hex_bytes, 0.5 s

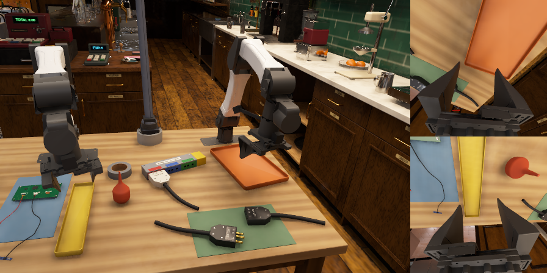R -306 453 656, 11 99 -1, 89 -9 45, 75. L 163 461 861, -11 99 4, 84 7 53, 75. Camera 565, 2 43 90, 100 -4 0

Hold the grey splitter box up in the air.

593B328D472E624515000A4D6D288A8E98CC3E3000
